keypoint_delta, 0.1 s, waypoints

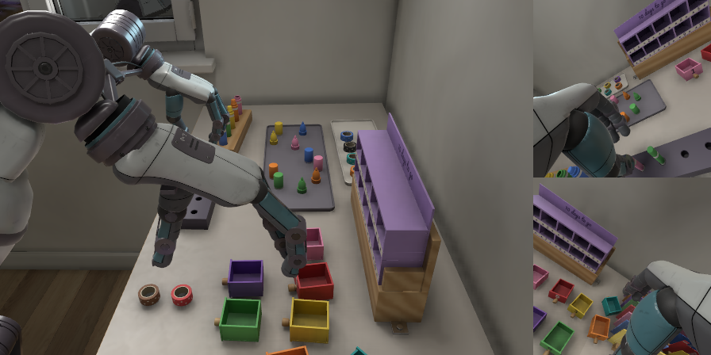R -60 326 345, 0 100 0, 100 0 -2, 119, tips 21 -14 152, 30 130 154, 6 130 155. L -160 420 808, 5 100 2, -99 6 -10, 30, tips 21 -33 153, 34 -83 155, 9 -83 155. Base. Camera 554, -2 55 84, 100 4 0

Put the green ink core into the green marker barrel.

R500500500 L497494469493500498503500498t500500500i500500500m500499500 B500500500
